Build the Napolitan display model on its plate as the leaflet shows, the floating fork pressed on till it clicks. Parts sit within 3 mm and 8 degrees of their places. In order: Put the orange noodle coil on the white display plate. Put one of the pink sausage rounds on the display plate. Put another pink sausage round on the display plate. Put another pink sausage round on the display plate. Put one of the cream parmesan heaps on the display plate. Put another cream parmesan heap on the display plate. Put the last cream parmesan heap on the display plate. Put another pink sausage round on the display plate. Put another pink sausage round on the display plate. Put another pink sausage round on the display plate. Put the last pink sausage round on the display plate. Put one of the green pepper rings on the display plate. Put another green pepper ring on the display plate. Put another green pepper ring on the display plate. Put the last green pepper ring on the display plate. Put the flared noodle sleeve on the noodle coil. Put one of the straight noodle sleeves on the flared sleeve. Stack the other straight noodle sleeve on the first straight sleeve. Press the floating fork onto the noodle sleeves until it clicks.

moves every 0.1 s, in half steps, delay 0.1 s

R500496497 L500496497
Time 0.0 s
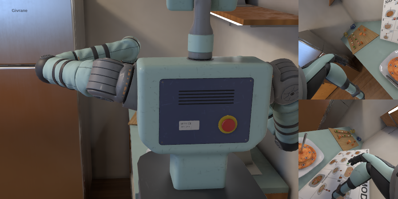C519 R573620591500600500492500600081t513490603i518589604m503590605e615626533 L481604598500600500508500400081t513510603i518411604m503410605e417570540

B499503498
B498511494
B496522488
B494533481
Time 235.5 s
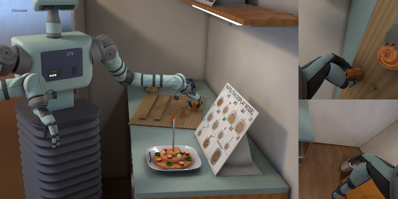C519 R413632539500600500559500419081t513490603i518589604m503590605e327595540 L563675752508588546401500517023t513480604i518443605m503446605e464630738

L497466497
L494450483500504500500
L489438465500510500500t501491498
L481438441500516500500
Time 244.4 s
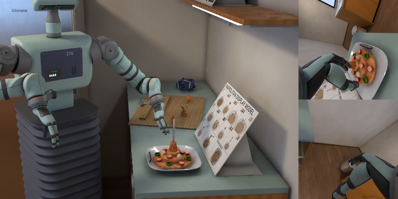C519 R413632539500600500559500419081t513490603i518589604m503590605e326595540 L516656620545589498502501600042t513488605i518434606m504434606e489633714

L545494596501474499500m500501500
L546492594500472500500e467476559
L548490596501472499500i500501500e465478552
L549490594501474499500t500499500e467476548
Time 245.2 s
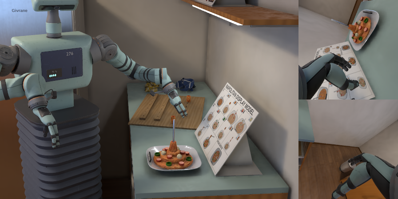C519 R413632539500600500559500419081t513490603i518589604m503590605e327595540 L537653662542589515464501593039t513487605i518435606m504435606e475621740

L548490596501474499500
L542490596501472499500
L540490599501470499500t500499500
L534490599501470499500e477492514
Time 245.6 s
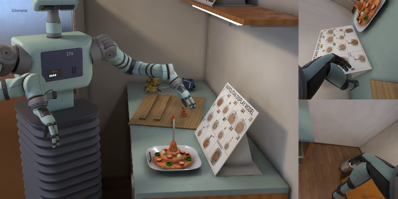C519 R413632539500600500559500419081t513490603i518589604m503590605e327595540 L547651683538589524446501584038t513486605i518436606m504436606e470616746

L530488601501472499500e475494512
L524488604501470499500
L520490605503470500500m500501500
L516490604503470500500
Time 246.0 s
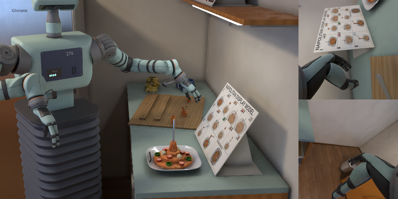C519 R413632539500600500559500419081t513490603i518589604m503590605e327595540 L554649705532589531429501570037t513486605i518436606m504436606e464614749

L511490603501468499500
L506490606501468499500
L500490606503468500500
L496490605503468500500
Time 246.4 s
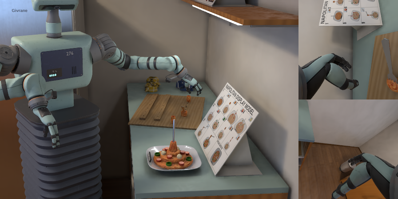C519 R413632539500600500559500419081t513490603i518589604m503590605e327595540 L557648729524589538415501552037t513486605i518436606m504437606e460611752

L493488605501468499500
L493488605501468499500e486500503
L493490605503470500500
L493492605503470500500
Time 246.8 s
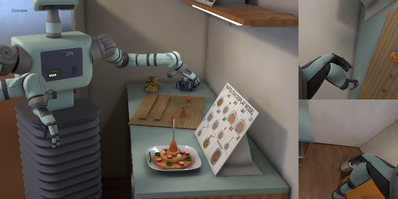C519 R413632539500600500559500419081t513490603i518589604m503590605e327595540 L556646755513589544404500527037t513486605i518436606m504437606e457609754

L493496605503468500500
L492510604503468500500
L493528597503470500500
L495548579501476499500
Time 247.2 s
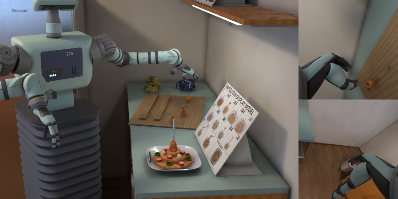C519 R413632539500600500559500419081t513490603i518589604m503590605e327595540 L555647778502589546400500504037t513486605i518436606m504437606e459609754

L494564560501482499500
L496566537501488501500
L498558517
L497542506
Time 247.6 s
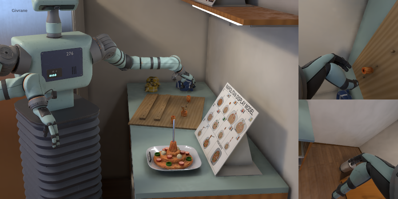C519 R413632539500600500559500419081t513490603i518589604m503590605e327595540 L554659790496589546400500493037t513485605i518436606m504437606e462613751

L496524502
L497510500
L499500499
hold
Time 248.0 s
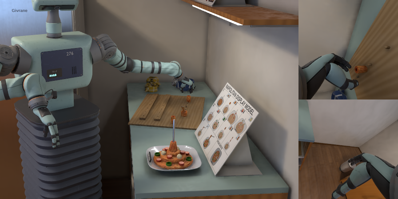C519 R413632539500600500559500419081t513490603i518589604m503590605e327595540 L554667791496588547400499492037t513485605i518436606m504437606e464615749

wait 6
L499496499
hold
hold
L510510501
L520524502t500499500i500501500
L516528501
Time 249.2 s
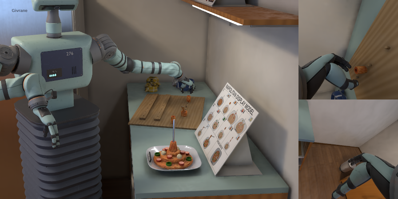C519 R413632539500600500559500419081t513490603i518589604m503590605e327595540 L556669791496588547400500492037t513485605i518436606m504437606e467616747

L507530501m500501500
L501526499t500499500i500501500
L499518499
L497508500
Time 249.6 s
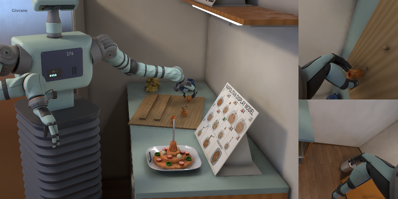C519 R413632539500600500559500419081t513490603i518589604m503590605e327595540 L558675791496588547400499492035t513485605i518437606m504437606e470618745

hold
hold
Lt500497500i500504500m500503500
Lt500495500i500506500m500506500
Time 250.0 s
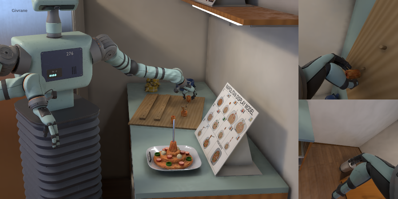C519 R413632539500600500559500419081t513490603i518589604m503590605e327595540 L558677791496588547400500492034t513484605i518437606m504438606e470618744

Li500506500
Lt500495500i500506500m500506500
Lt500496500i500506500m500506500
Lt499495500i500506500m500506500
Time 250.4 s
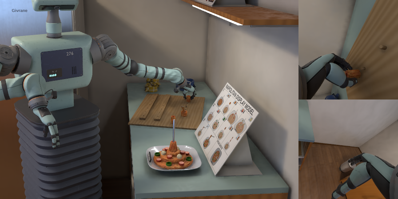C519 R413632539500600500559500419081t513490603i518589604m503590605e327595540 L558677791496588547400500492022t513479605i518444606m504444606e470618744

Lt499500500i500503500m500506500
Lt500498499i500503499m500501499
Lt501493498i499505498m500501498
Lt501491498
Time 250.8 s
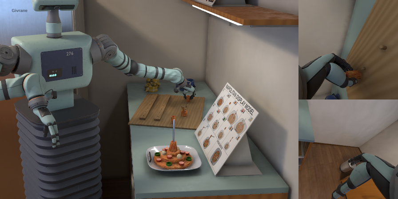C519 R413632539500600500559500419081t513490603i518589604m503590605e327595540 L558677791496588547400500492019t513480605i518448606m504448606e470618744

Lm500502500
L499486499t501493499i500504499m500502500
L499474499
L499470499i500505499
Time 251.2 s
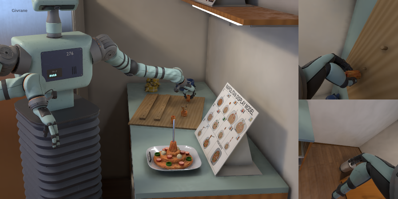C519 R413632539500600500559500419081t513490603i518589604m503590605e327595540 L558674791496588547400500492018t513478605i518447606m504448606e470618745

L498466496
L500460470
L503456443500502500500
L507456422500504500500
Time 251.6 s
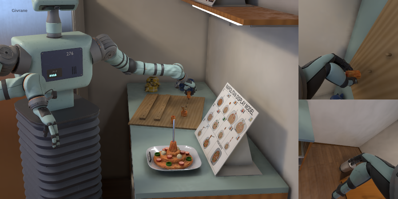C519 R413632539500600500559500419081t513490603i518589604m503590605e327595540 L558668786496588547400500493018t513478605i518447606m504448606e467616747

L509460405500506500500
L510466398500506500500e495522487
L511468396499506499500
L511468396499506499500
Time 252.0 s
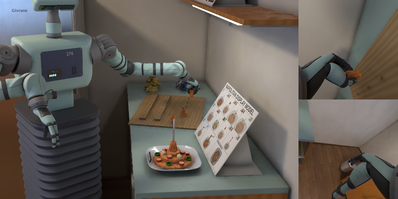C519 R413632539500600500559500419081t513490603i518589604m503590605e327595540 L560660765499588547400500497018t513478605i518447606m504448606e464620746

L510470398499506501500
L508470396499506501500
L510468395500506500500
L507468395500508500500
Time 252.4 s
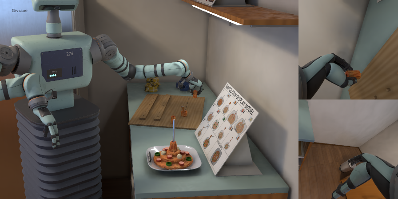C519 R413632539500600500559500419081t513490603i518589604m503590605e327595540 L563654743501588547400500502018t513478605i518447606m504448606e468623742

L503470397499510501500
L499470398499510501500
L494468397499512501500
L489468397499516501500
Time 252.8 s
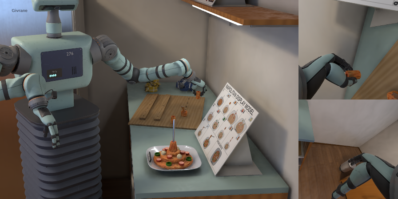C519 R413632539500600500559500419081t513490603i518589604m503590605e327595540 L563648719504588547400500509018t513478605i518447606m504448606e475627735

L482470399500516500500
L476470399500518500500
L472470401499520501500
L468472402499522501500
